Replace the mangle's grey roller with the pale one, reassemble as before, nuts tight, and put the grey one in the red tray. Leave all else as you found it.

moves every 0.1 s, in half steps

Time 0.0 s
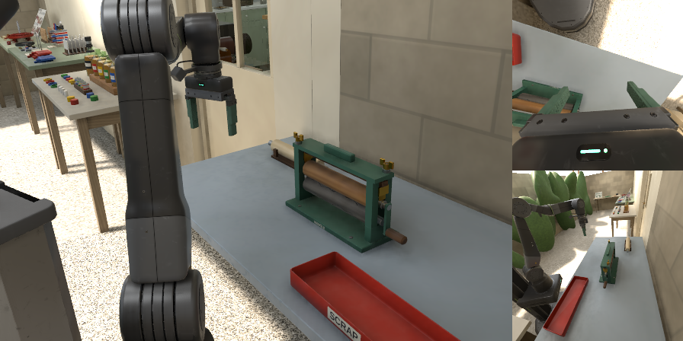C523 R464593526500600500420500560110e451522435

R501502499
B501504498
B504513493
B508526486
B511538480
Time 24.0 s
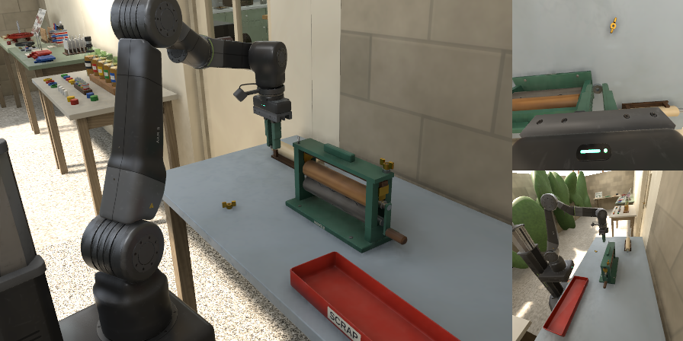C523 R498616548500600500447500585017e443523483

R429578507
R435580507
R439584506
R445590506
R455592505
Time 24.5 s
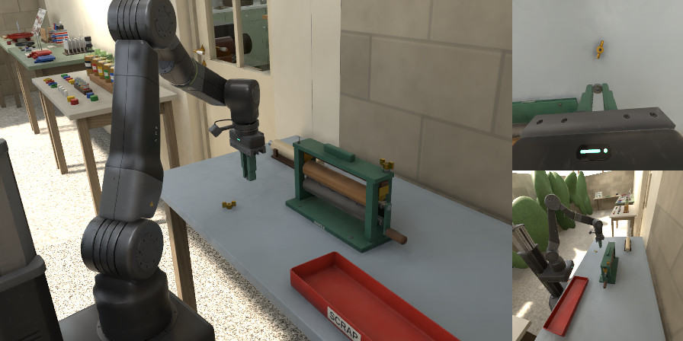C523 R482639551500600500448500585017e440525489

R469586502
R484574501
R494556500
R497536500
R499520499
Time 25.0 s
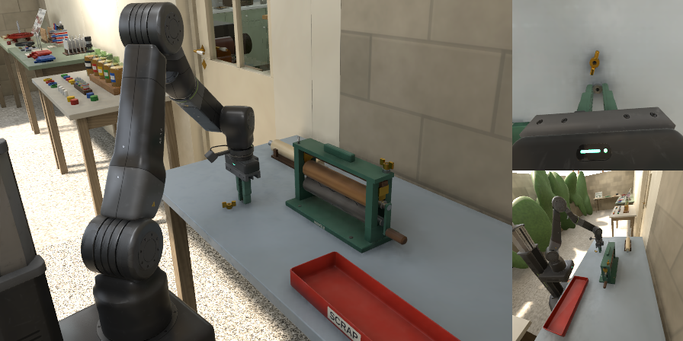C523 R478655551500600500448500585017e441529498

hold
hold
hold
R500502500500500500517
hold
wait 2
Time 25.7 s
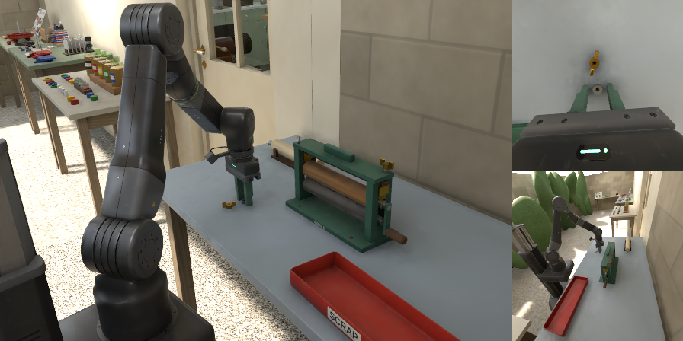C523 R479655551500600500448500585034e442530499

hold
hold
R503484497
R506456494500502500500
R516430488500512500500
R533416477500524500500
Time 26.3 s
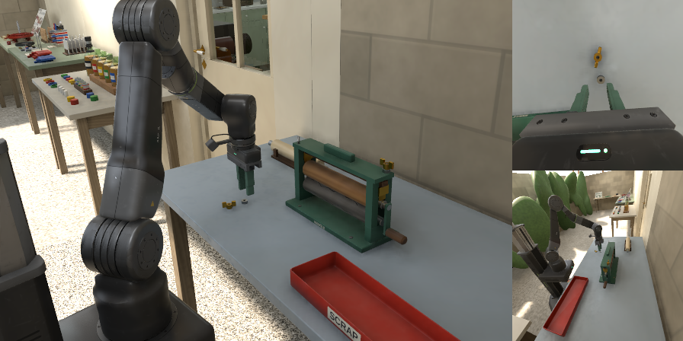C523 R481644549500600500453500588034e440527493

R549412467500534500500
R557418459500542500500
R564424454500544500500
R569430453500544500500
R572436450500544500500
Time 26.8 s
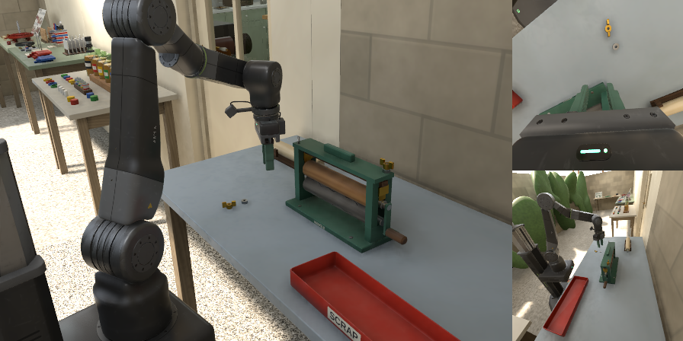C523 R498622537500600501491499600034e441522479

R574440448500544500500
R579446446499544499500
R580450445499544499500
R582452443500544500500
R583456442500544500500
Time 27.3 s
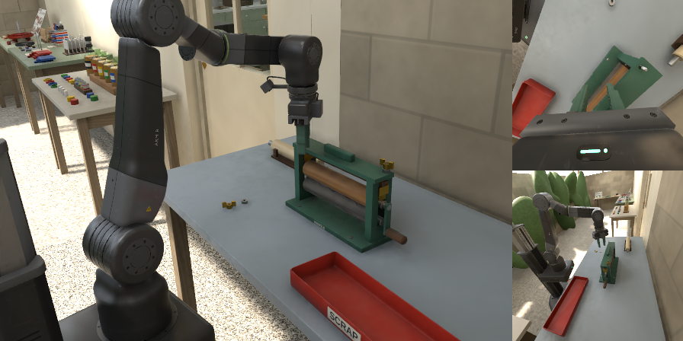C523 R520607522500600501533499594034e446521473

R583462442497544500500
R584466441497544500500
R587472441500544500500
R589478439501544499500
R589490436499542499500
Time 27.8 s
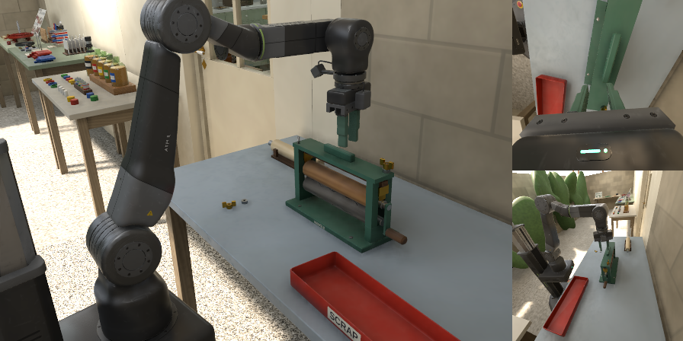C523 R544598505500600501569500573034e458524472

R589502436499542499500
R579522446500536500500
R559544460500526500500
R537550475499516499500
R516542488
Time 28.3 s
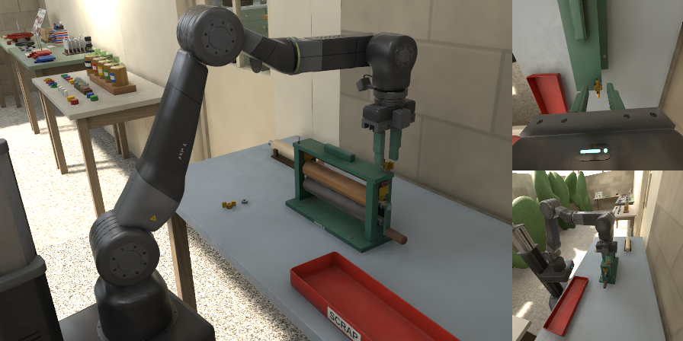C523 R561607494499600500585500553034e472531472

R503528497
hold
hold
hold
hold
hold
R499502499
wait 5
R497500500
hold
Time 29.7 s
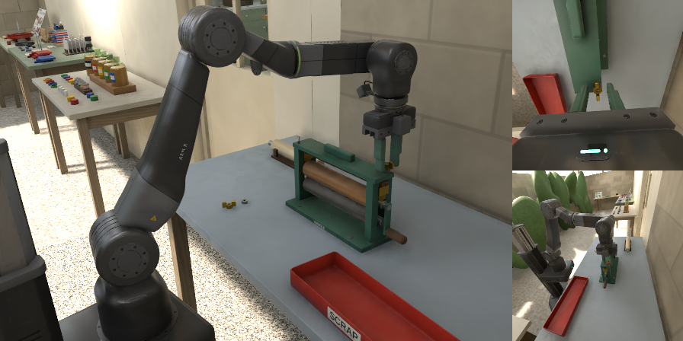C523 R561609494500600500585500553034e473531472

hold
hold
R497502500500502500466
hold
hold
hold
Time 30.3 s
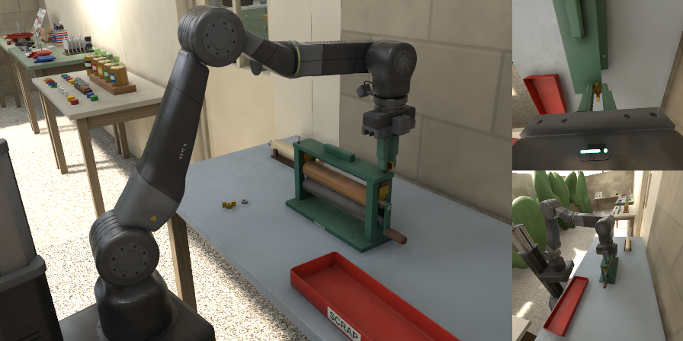C523 R561609494500600500585500552015e473531472

hold
hold
R499500499500474500500
R499500499500432500500
R499500499500404500500
R499500499500396500500
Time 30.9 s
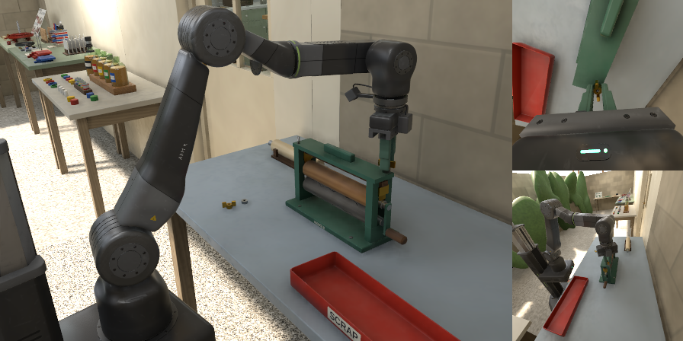C523 R561609494500600500547500588015e473531472

R499500499500394500500
R499500499500394500500
R499500499500394500500
R499500499500394500500
R499500499500394500500
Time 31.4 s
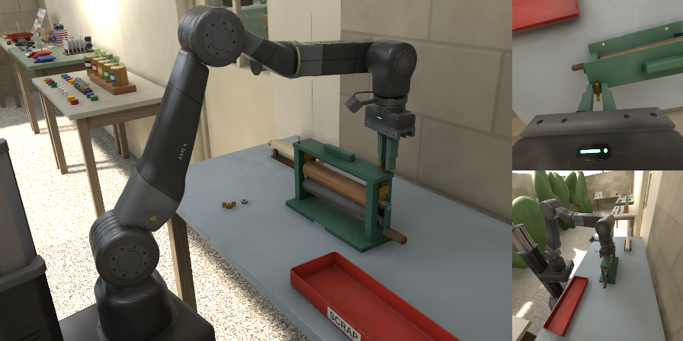C523 R561609494500600500451500587015e473531472

R499500499500394500500
R499500499500418500500
R499500499500462500500
R499500499500490500500
hold
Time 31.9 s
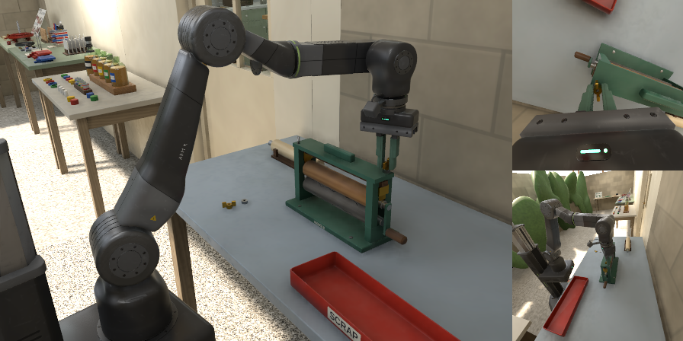C523 R561609494500600500416500554015e473531472

hold
R499500499500500500535
hold
hold
hold
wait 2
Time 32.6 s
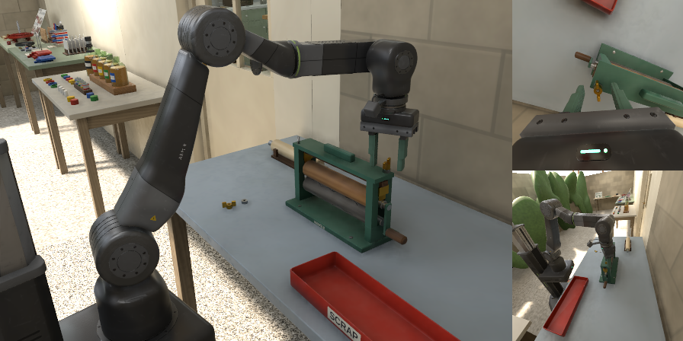C523 R561609494500600500416500554050e473531472

R500496486
R504486458
R515484447
R533490460
R545498489
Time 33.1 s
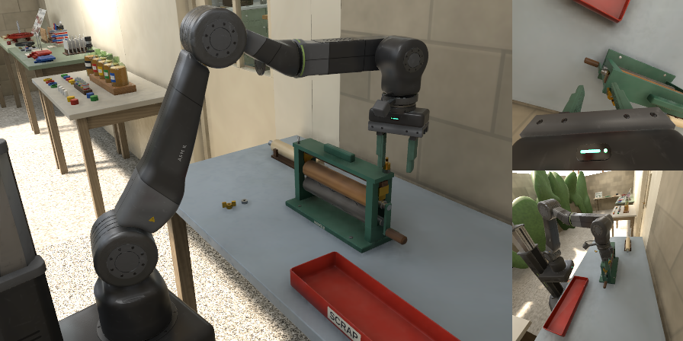C523 R564606485500600500416499554050e475531469

R551500521
R533502546
R506502558
R475500543
R452500513
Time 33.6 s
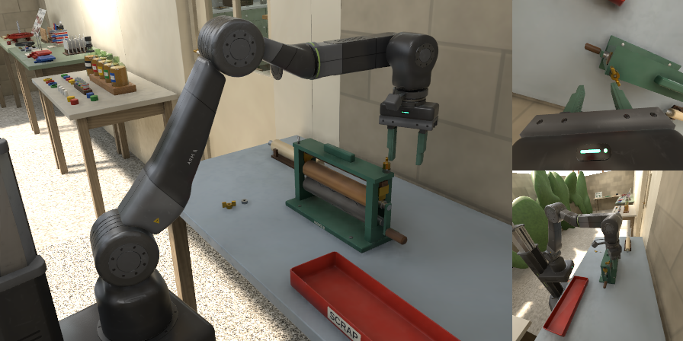C523 R570606494500600500416500554049e480535474

R448500481
R460500453
R488502442
R522502454
R544502485
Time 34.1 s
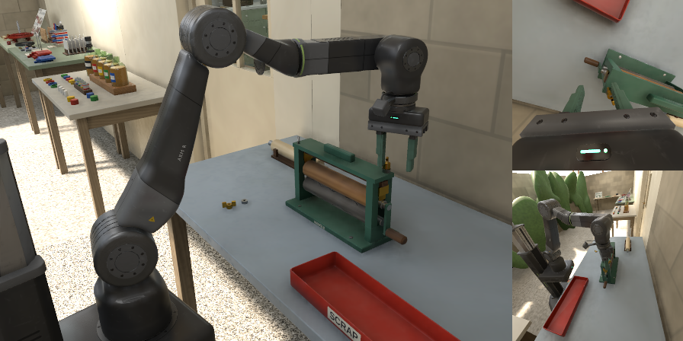C523 R564606485500600501416500554050e475531469

R551500521
R535500544
R507502557
R477502545
R452500516
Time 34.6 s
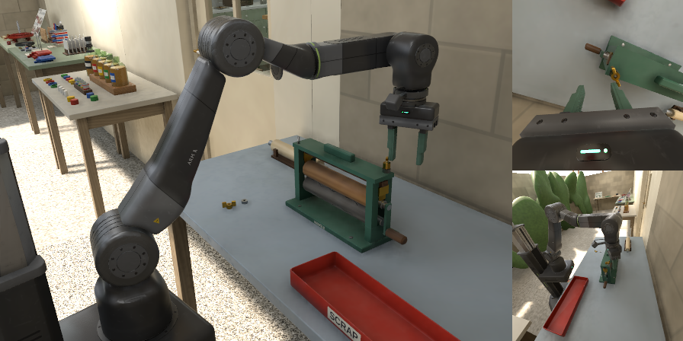C523 R570606494500600500416500554049e480536474

R448500484
R460500453
R488500442
R519500454
R541500482
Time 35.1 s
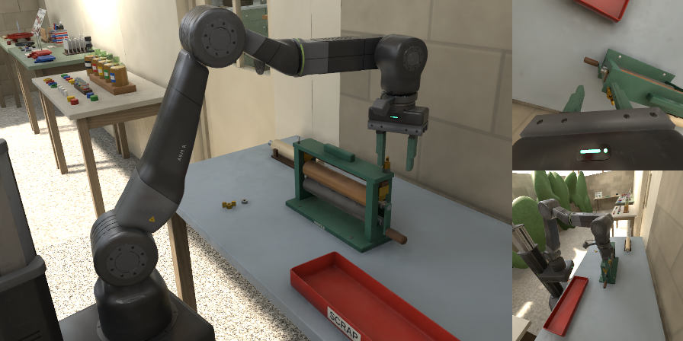C523 R564606485500600501416500554050e474531469

R551500515
R536502543
R510502557
R479500545
R453500518
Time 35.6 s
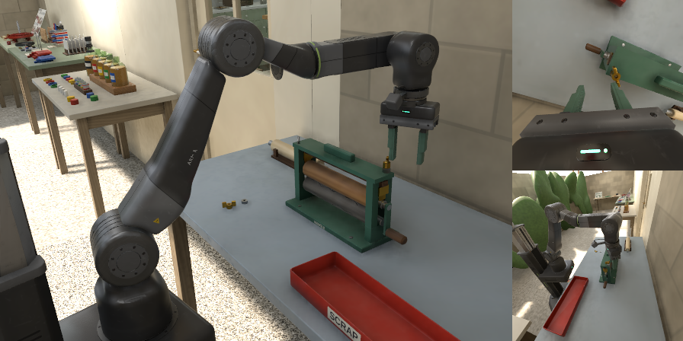C523 R570606494500600500416500554049e480536474

R446500488
R457500455
R484500443
R518500452
R541502480
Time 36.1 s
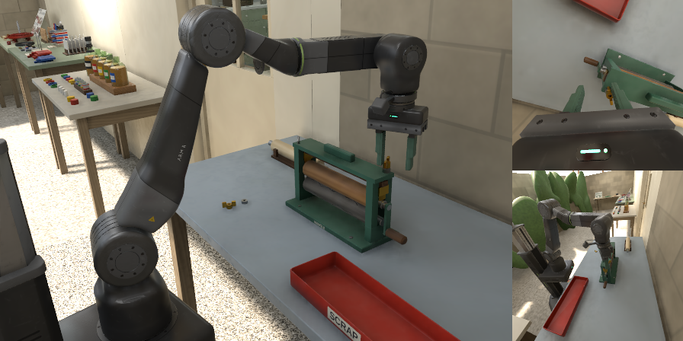C523 R564605485500600501416500554050e474531469

R551502512
R537502542
R512502558
R482500548
R454500519
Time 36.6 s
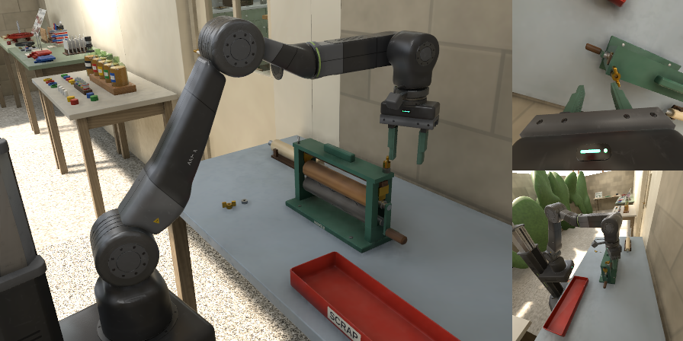C523 R570606494500600500416500554049e480536474

R446500488
R455500457
R474506467
R486518514
R494520537
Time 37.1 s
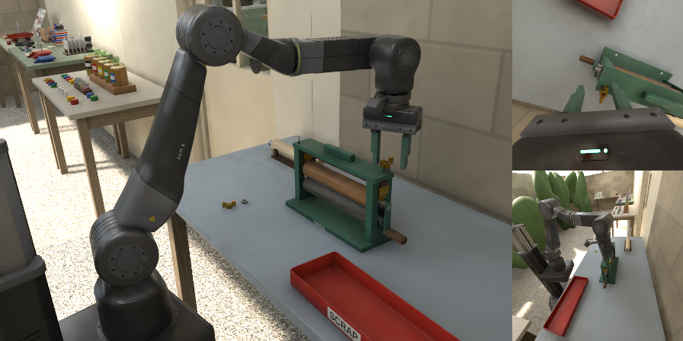C523 R561607491500600500416500555050e472530471

R495512521
hold
hold
hold
R500500500500500500460
R500500500500500500460
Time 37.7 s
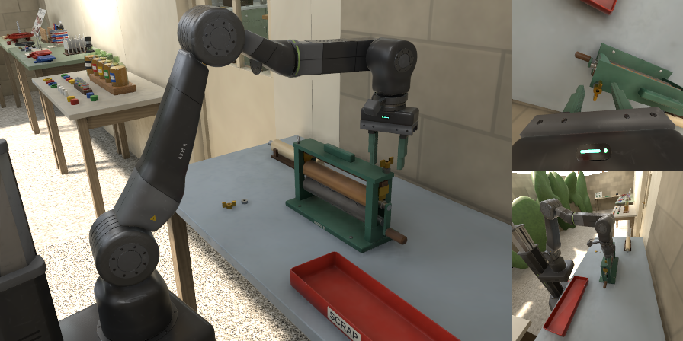C523 R561608494500600500416500554050e473531472

R497502500500500500460
hold
R499500499500500500463
hold
hold
hold
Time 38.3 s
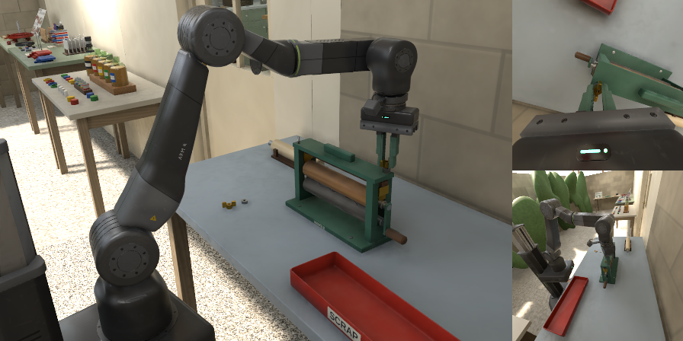C523 R561608494500600500416500554014e473531472

R499492501
R499472501
R499464496
R502472487500502500500
R508496468500506500500
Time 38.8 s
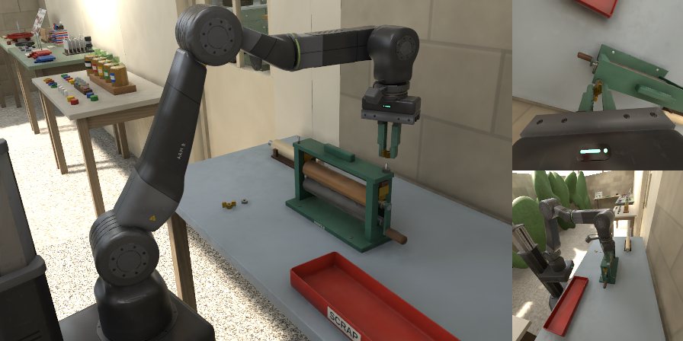C523 R561602492500600500417500555014e472530471

R514522442500510500500
R517546425500514500500
R518562418499520499500
R517574420499522499500
R515580424500522500500
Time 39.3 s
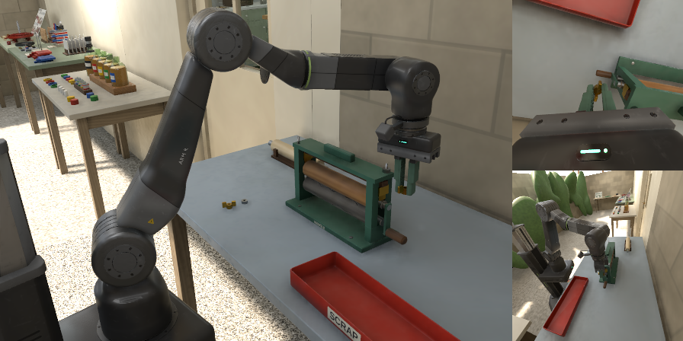C523 R566617471500600500427500569014e477531465

R515586432500524500500
R514590439499524499500
R511596448499522499500
R509600458500522500500
R506594469500520500500
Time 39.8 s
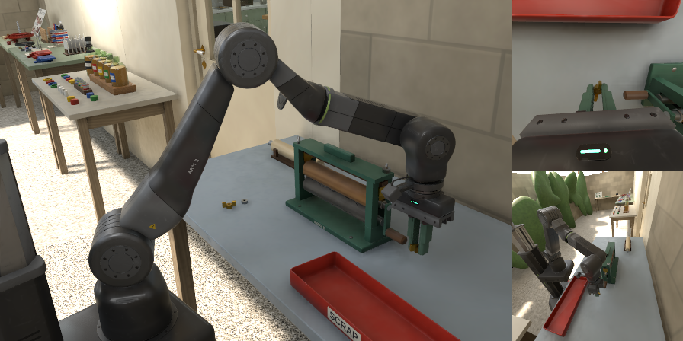C523 R569643457499600500444499583014e488538461

R503582483499514499500
R502560493
R499540499500502500500
R497522500
R497510500
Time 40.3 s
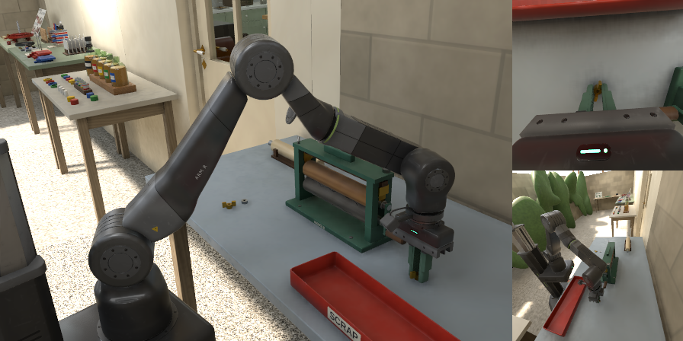C523 R569655455500600500448500585014e494543461

hold
hold
R499502501501500499518
hold
R499502501500500500500
hold
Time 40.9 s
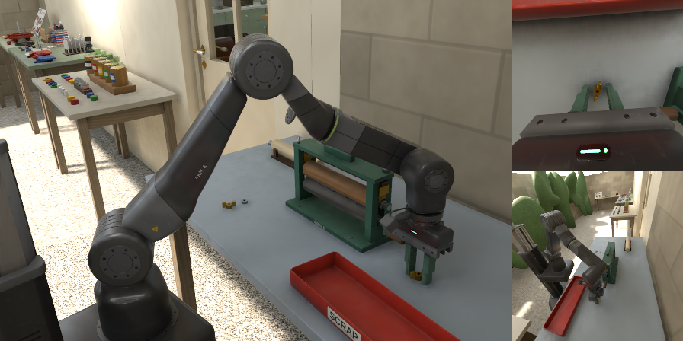C523 R569655455500600500448500585032e494543460

hold
R499500499
R499486499
R499462499
R497436503
R498418507
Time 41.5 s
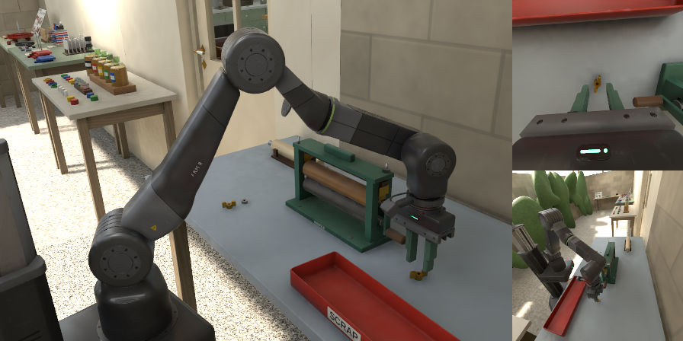C523 R569645456500600500448500585032e491540460

R495408515
R491406525
R488408537
R489414546
R486420555
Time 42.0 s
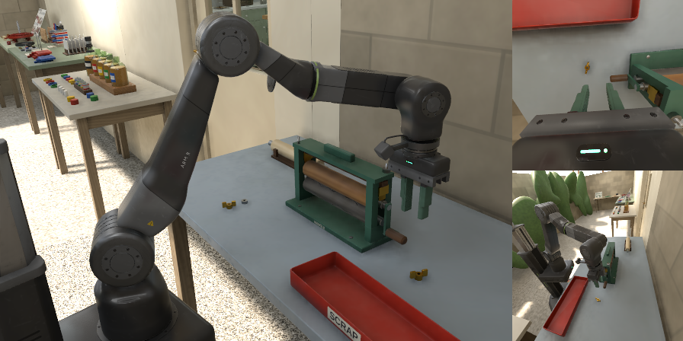C523 R567620465500600500448500585032e480533462

R483424563
R482432570
R480442577
R479458579
R479478579
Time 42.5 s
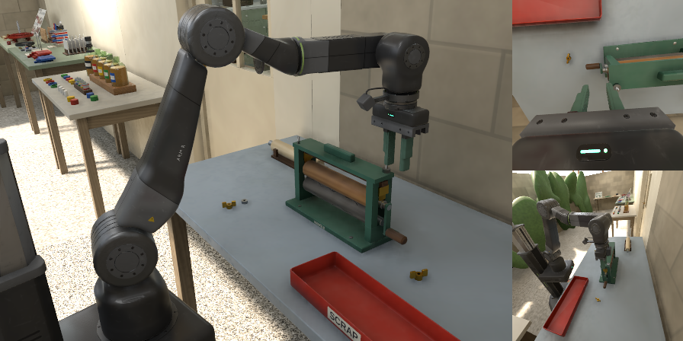C523 R562604485500600500448500585032e473530468

R483504563
R488528542
R494538523
R497536508
R499524501
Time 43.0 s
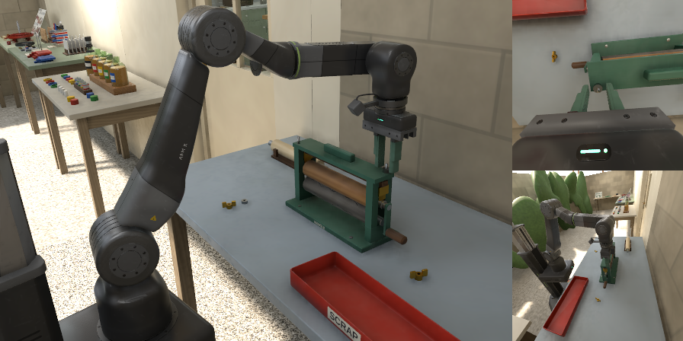C523 R560611494500600500448500585032e473531472

hold
R499504499
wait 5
R499500501500500500468
hold
hold
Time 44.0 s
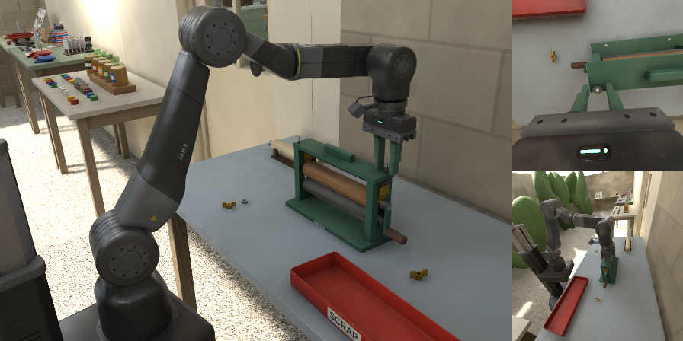C523 R561611494500600500448500585032e473531472

R499502499
hold
hold
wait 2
R499490499
R499472499
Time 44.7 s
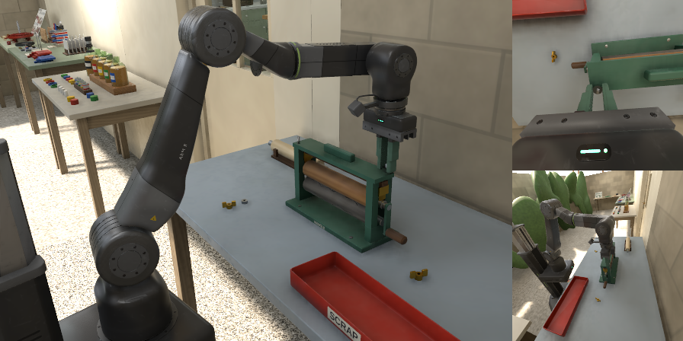C523 R561610494500600500448500585017e473531472

R497460500
R497458500
R499468490
R496488473
R492514449
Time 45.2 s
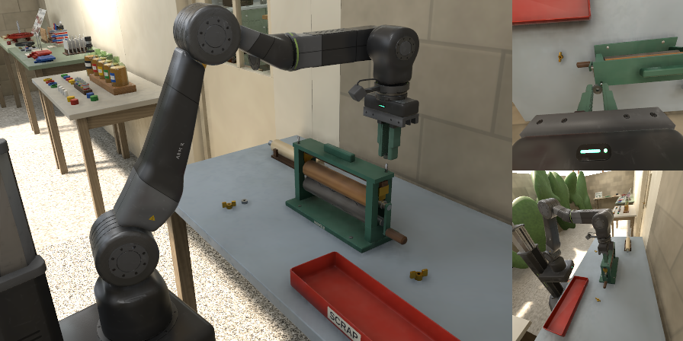C523 R560602490500600500448500585017e471530470

R489538428
R487556418
R487564418
R487570421
R489576425
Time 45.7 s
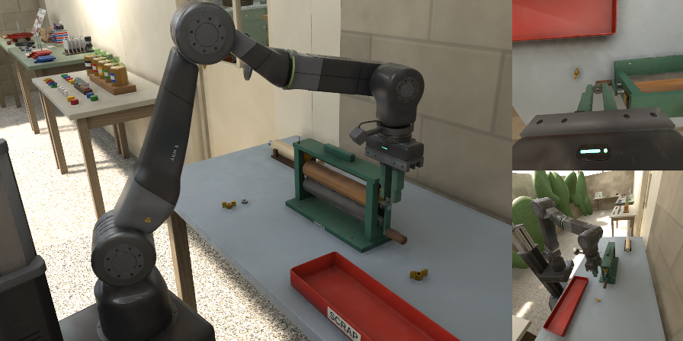C523 R557619468500600501448499585017e470528463

R490582432
R491588439
R491592448
R492598457
R495592472
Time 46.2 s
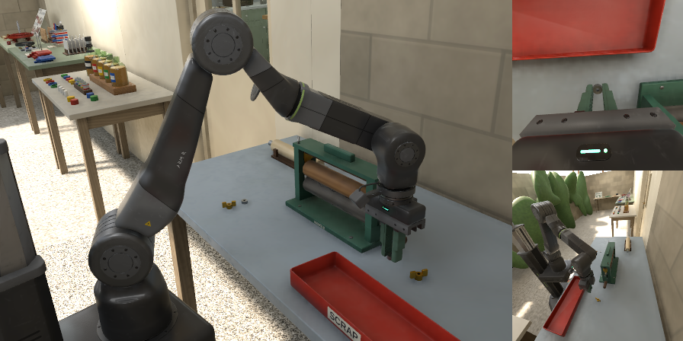C523 R555644453500600500448499585017e478531459

R497578483
R499558493
R499538499
R497522500
hold
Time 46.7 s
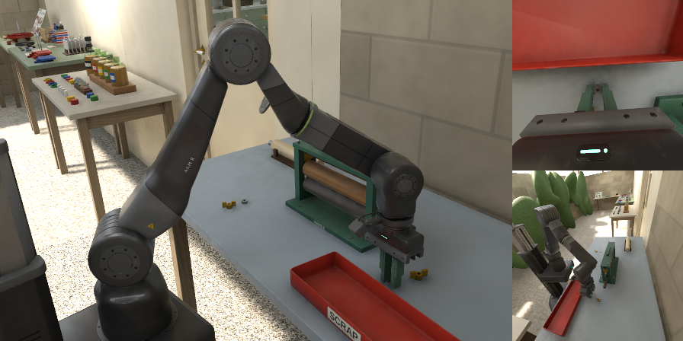C523 R554655452500600500448500585017e485536459

hold
hold
R500502500500500500519
hold
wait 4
R499484501500498500500
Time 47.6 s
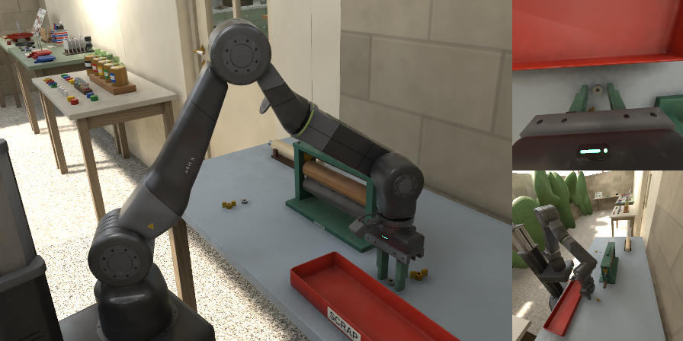C523 R555655452500600500448500585036e485536459

R497456503500494500500
R497426508499484499500
R494406517500466500500
R492398530500454500500
R489398541500448500500
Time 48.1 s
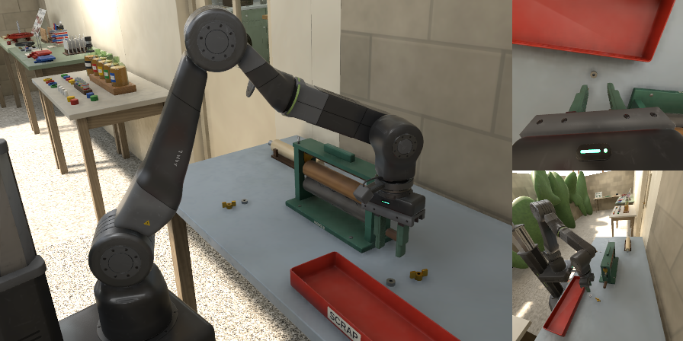C523 R554635456500600500429500571036e474529459

R485404553500446500500
R482414565500446500500
R480422575500446500500
R480430583500444500500
R477442589500444500500
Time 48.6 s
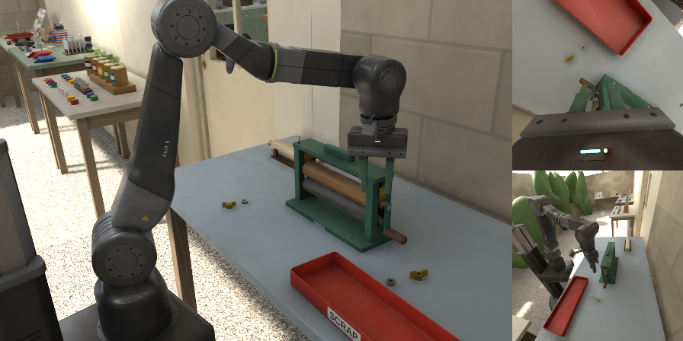C523 R549611474501600500403501526036e462524463

R476452596501446501500
R474462600501446501500
R474472603500446500500
R474484606500446500500
R473500607500446500500
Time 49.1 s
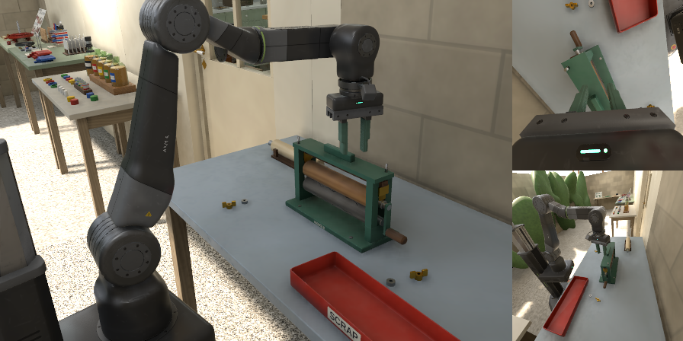C523 R543601502500600500403500474036e458524470

R476520596500452500500
R480538577501466501500
R488546551501480501500
R494542523
R497528506501498499500
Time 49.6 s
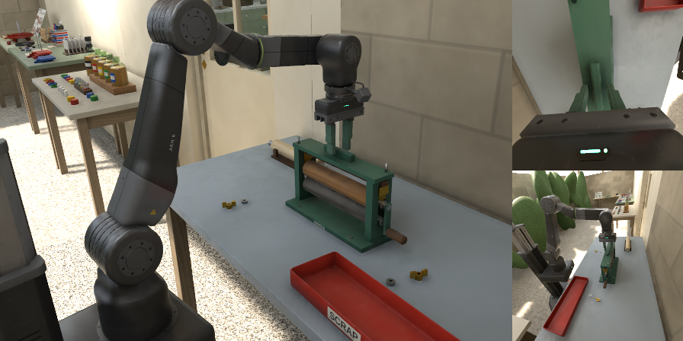C523 R539609520500600500415500448036e460527479

hold
R499502499
hold
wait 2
R500502500500500500464
hold
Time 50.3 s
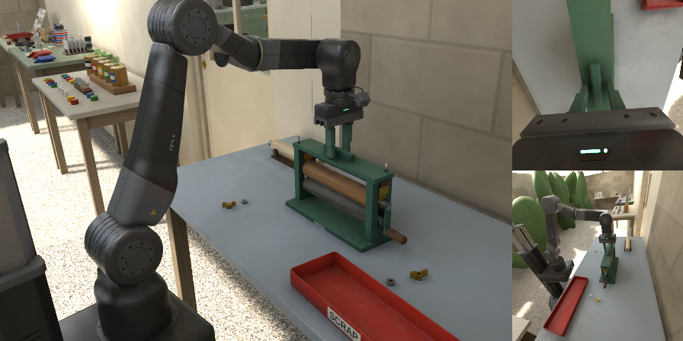C523 R539611520500600500415500448036e460527479

hold
hold
hold
hold
R499492499
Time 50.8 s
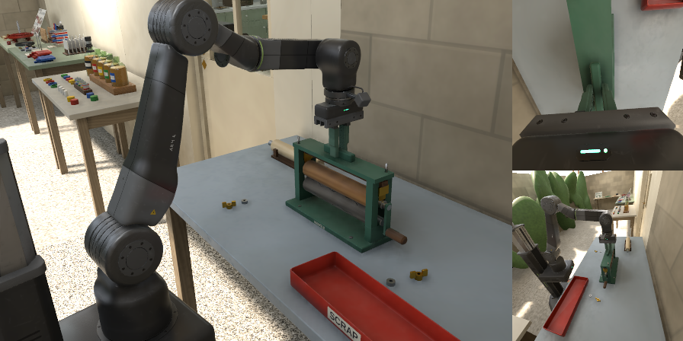C523 R539611520500600500415500448016e460527479

R499478499
R499464499
R499462499
R500460500
R500458500
